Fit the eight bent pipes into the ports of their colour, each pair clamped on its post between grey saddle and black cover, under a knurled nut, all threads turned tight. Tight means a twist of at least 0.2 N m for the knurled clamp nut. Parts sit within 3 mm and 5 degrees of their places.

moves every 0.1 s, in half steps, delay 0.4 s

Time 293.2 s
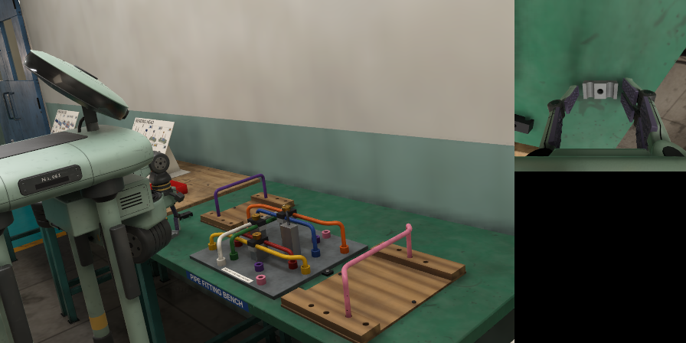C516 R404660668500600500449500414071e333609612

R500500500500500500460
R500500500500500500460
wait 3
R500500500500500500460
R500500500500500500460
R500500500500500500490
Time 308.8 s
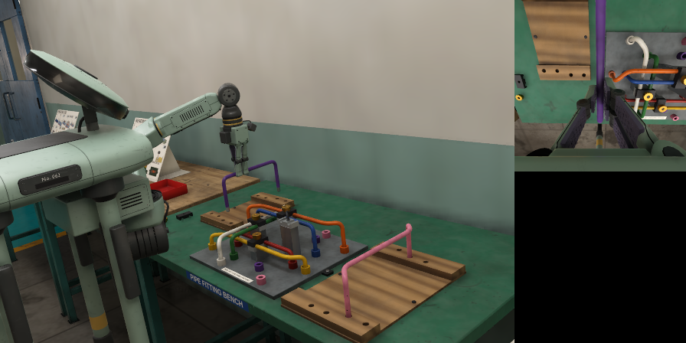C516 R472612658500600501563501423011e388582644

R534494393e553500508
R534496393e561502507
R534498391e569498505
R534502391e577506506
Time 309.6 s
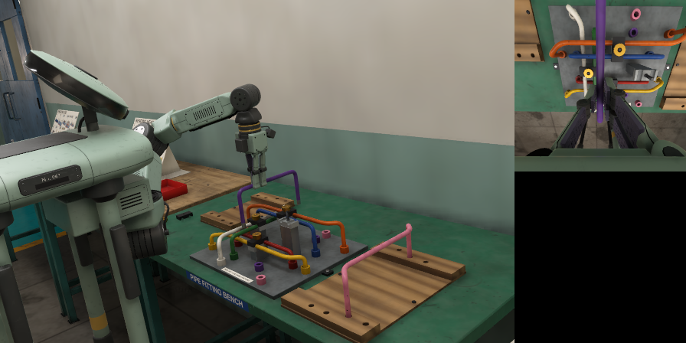C516 R487610614499600501563501423011e405577644

R513554461e537530509
R505552484
R500540496
R500526502
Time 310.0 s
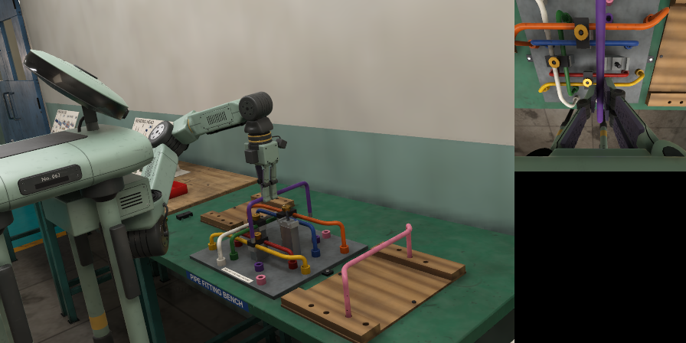C516 R494617593500600500563501422011e424579645

hold
R500502500
hold
hold
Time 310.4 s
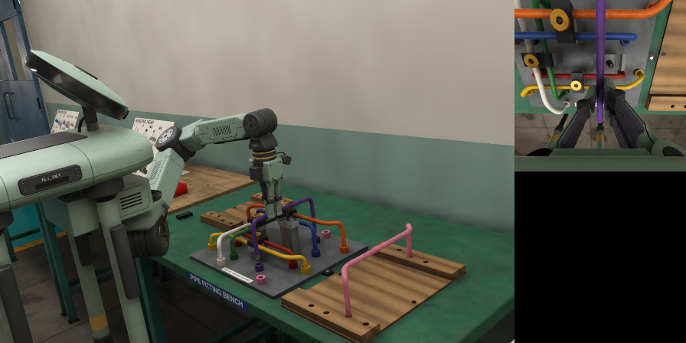C516 R494625591500600500563500423011e426583646

R500500502
R500504502
R500508500
R500510500
R500512500
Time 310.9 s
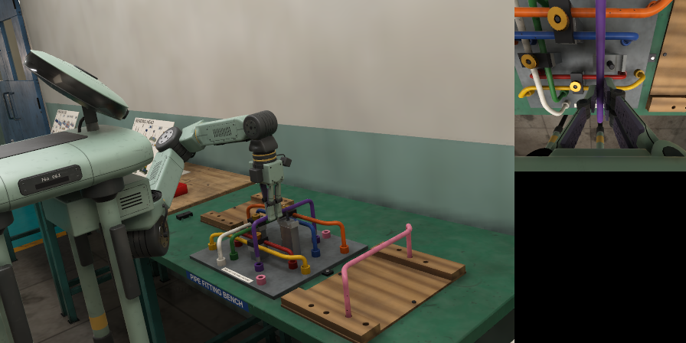C516 R494626591500600500563500422011e426583647

R498512500
R498512500
R500510500
R500510500
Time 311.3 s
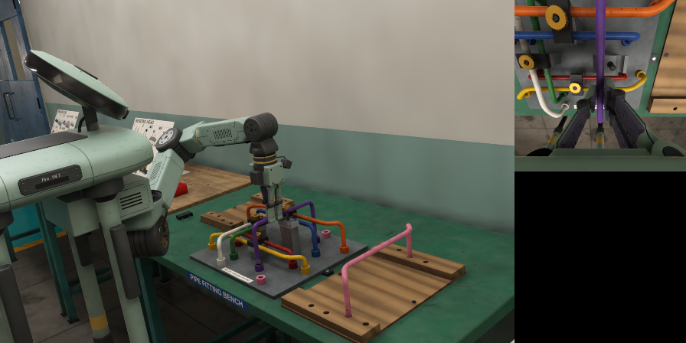C516 R494628591500600500563500423011e426584647

R500510500
R500512500
R500512500
R500510500
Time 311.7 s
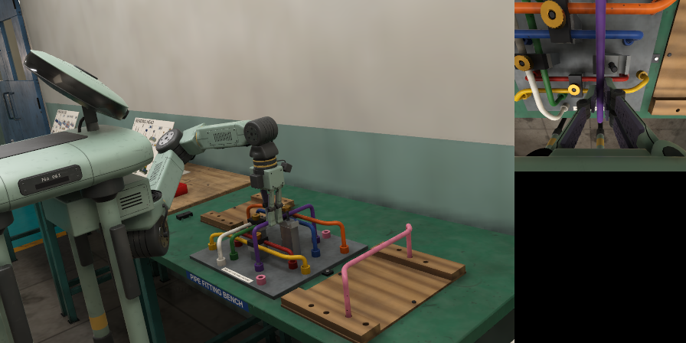C516 R494631591500600500563500422011e425585648

hold
R500500500
hold
hold
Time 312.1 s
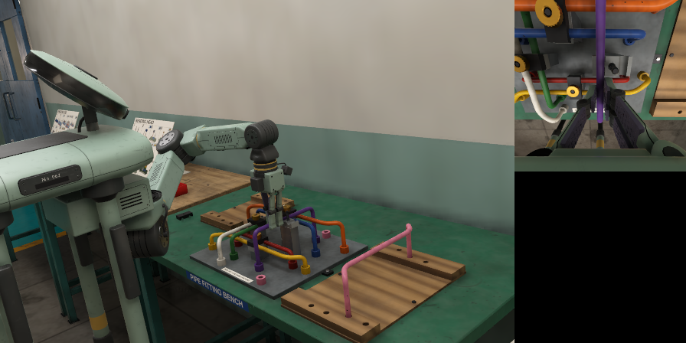C516 R494632591500600500563500422011e425586648

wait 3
R500500500500500500510
R500500500500500500508
hold
hold
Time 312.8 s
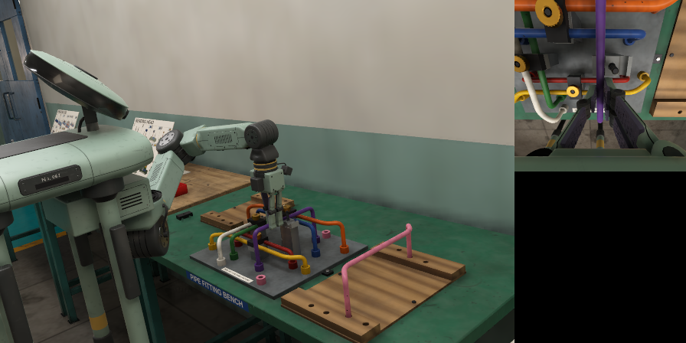C516 R494632591500600500563500422011e425586648

hold
hold
hold
R500488500
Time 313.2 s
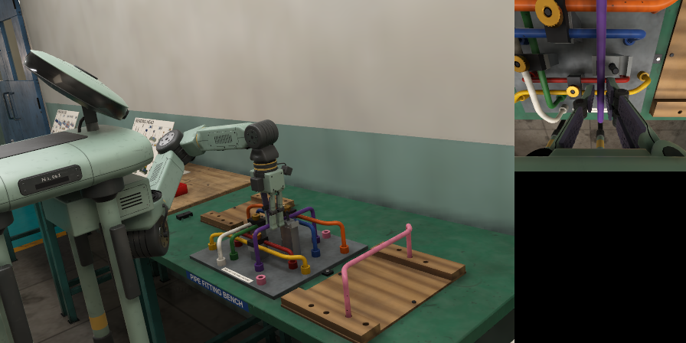C516 R494632591500600500563500422019e425586648

R500474500
R500454500
R504440498500500500507
R519436487
R536444473e548472472
R559456455e586492469
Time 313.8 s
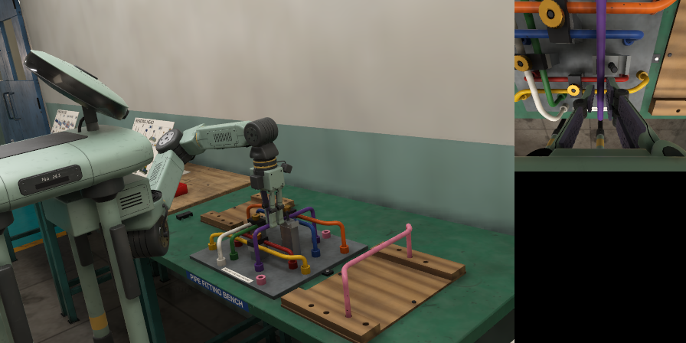C516 R494629591500600500563500422019e425583647

R576470444e603498460
R588482437e600490448
R589490435e594488441
R589494435e602510440
